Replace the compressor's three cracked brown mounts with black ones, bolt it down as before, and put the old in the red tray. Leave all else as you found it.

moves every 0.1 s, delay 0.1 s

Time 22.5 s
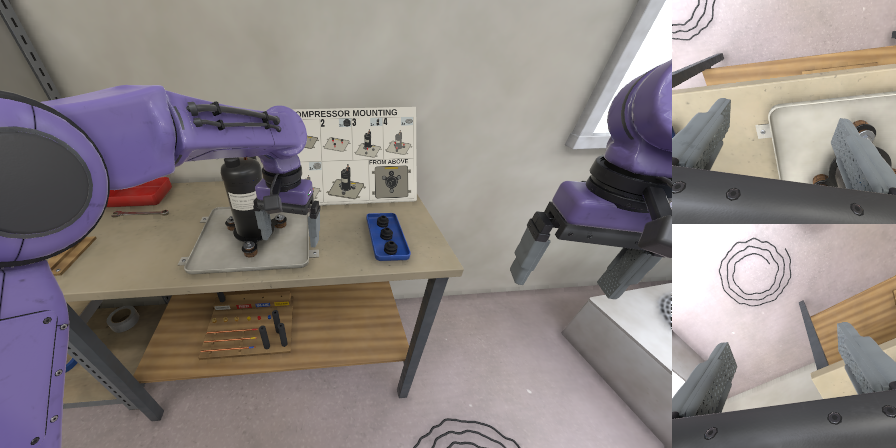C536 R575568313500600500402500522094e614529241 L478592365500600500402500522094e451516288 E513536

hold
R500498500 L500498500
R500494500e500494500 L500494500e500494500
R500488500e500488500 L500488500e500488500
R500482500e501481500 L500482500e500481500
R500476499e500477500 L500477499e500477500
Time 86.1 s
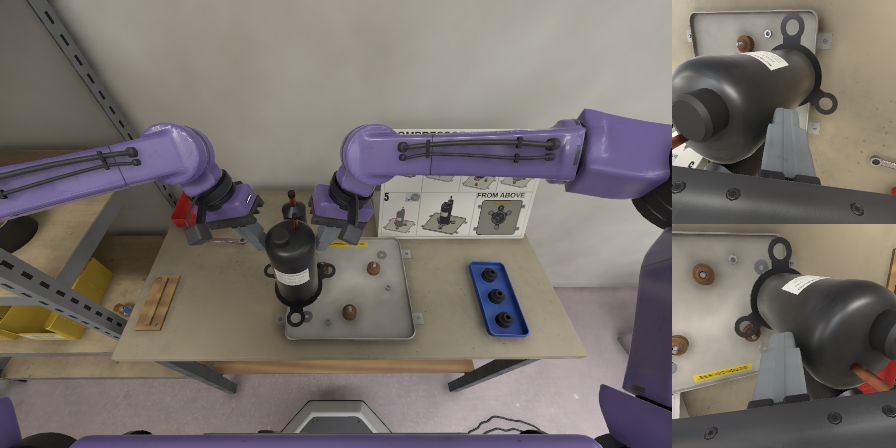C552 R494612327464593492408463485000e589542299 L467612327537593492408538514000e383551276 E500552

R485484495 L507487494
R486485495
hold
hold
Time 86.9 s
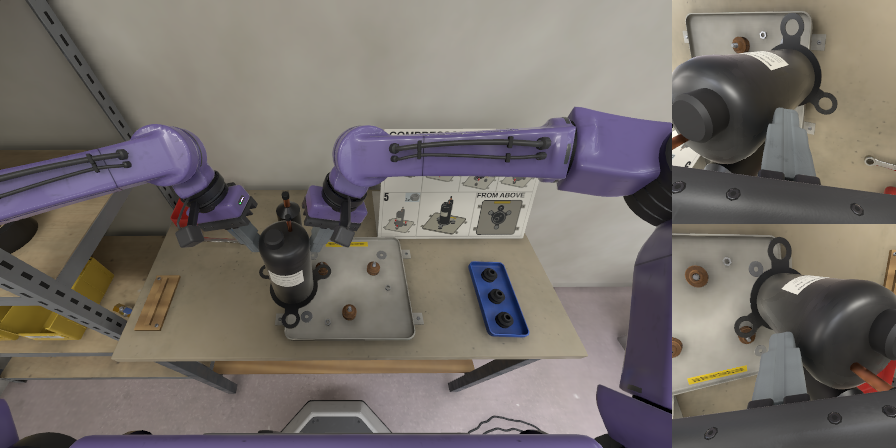C552 R491612326464593492408463485000e586542299 L464612326537593493408537514000e381552273 E500552

R464485489e483501506 L486487489
R460485488 L482487488
R459485488 L481487488
R459485488 L481488488
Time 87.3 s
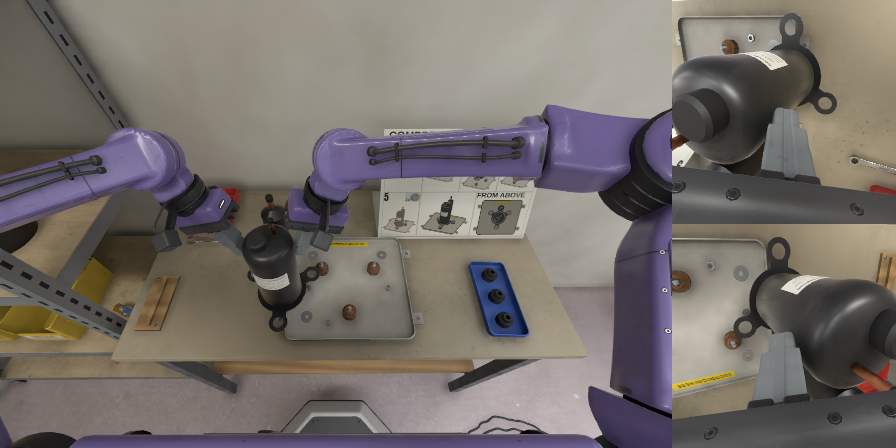C552 R482612324464593492408463485000e578541301 L455612324537593493408538514000e376556266 E500552

R460484488 L482488488
R460484488e476502504 L482488488
R460484488 L482489488
R462487489 L484491489
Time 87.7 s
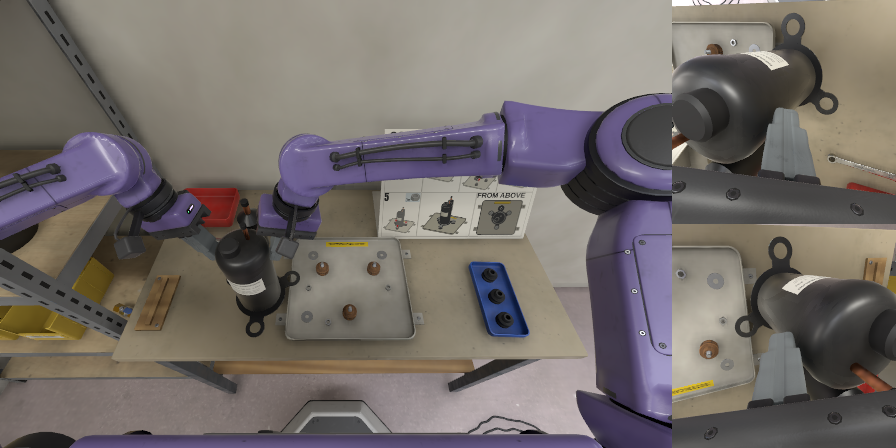C552 R471612321464593492408464485000e568541303 L444612321537593493409538514000e372562257 E500552

R465490489 L487494490
R471494491 L494498491
R477497492 L500502493
R484500494500501508500 L506504494
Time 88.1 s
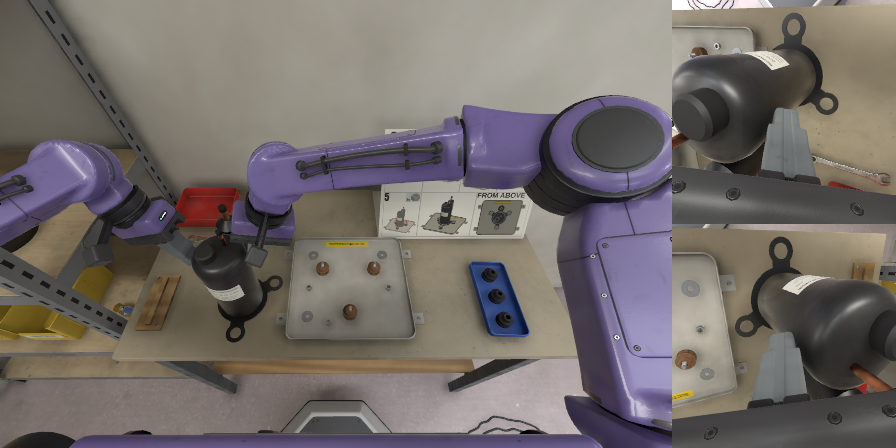C552 R462615319465593493408464484000e561542303 L435614319537592493409538514000e371566251 E500552

R488501495 L510506495
R490502495e501511505 L513506495
R490502495 L513506495
R490501495 L513504495
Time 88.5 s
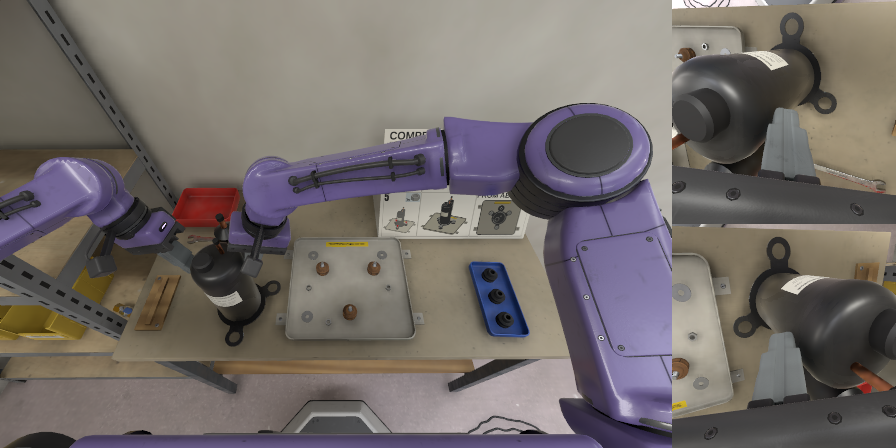C552 R460621319464593493408463485000e559545305 L434621319537593493408538514000e370568250 E500552

R490500496 L513502495
R491498496 L512500496
R492496497 L511498497
R492495497 L510497498
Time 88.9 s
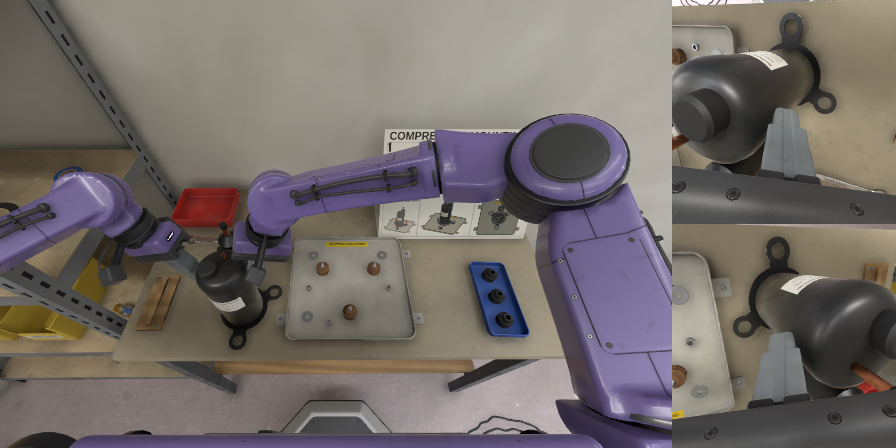C552 R460627319464593493408463485000e559547305 L434626319537593493409538514000e370568251 E500552

R493497499 L509499499
R493498499 L508499499
hold
hold
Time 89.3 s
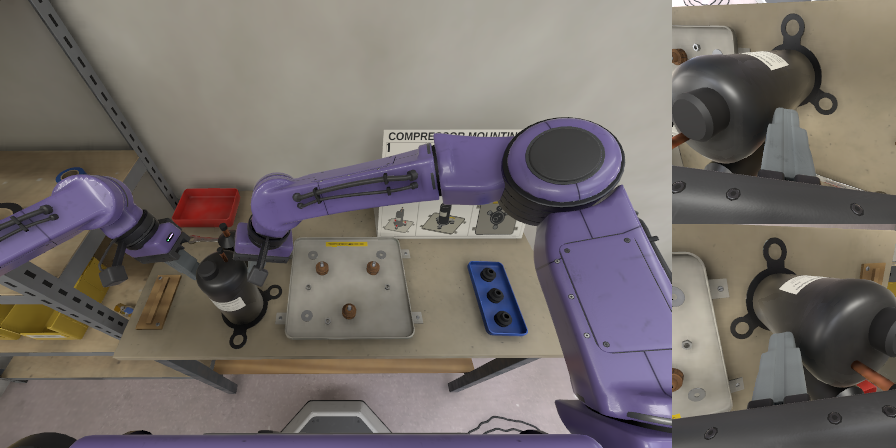C551 R459627320461592493409460485000e558548307 L433627320539592493409540514000e369569252 E500552

R499499500 L503500499
R506500500 L496500499
R517500500e520501501 L486500499
R529499500500500501500e529497499 L479496499
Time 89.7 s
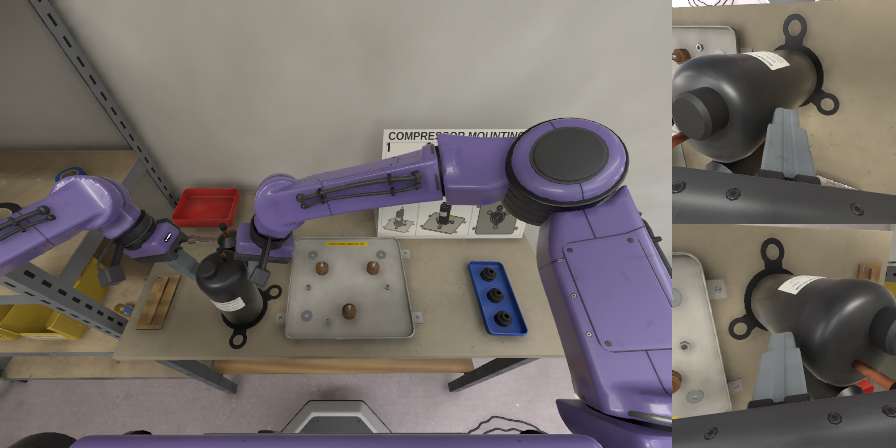C551 R461627320459591493410458485000e562548307 L432627320541591493410542514000e369570250 E500552

R541498499500501499500e537493496 L487480500501500501500
R551497497500501496500e541489492 L501462499501499502500
R560497496500502495500e546487488 L514447499501499503500
R565496495500502494500e549487484 L521441498501499504500
